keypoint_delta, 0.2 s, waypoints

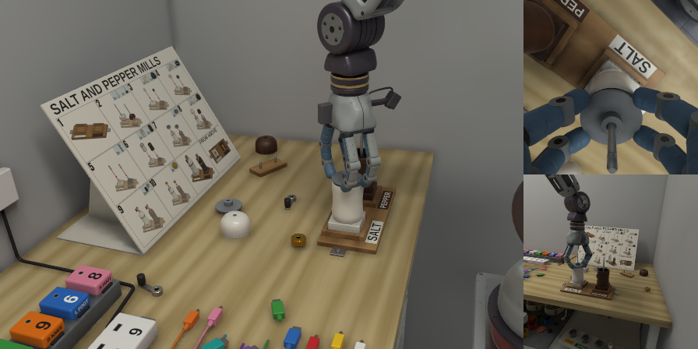R 125 411 822, 0 100 0, 34 0 -94, 34, tips 19 -24 146, 18 26 146, -18 27 146, -18 -26 146. Base. Camera 1376, -2 44 90, 100 6 0

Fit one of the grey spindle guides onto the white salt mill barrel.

R500501500505500486495500514t499514495i502479493m502477492r502522493
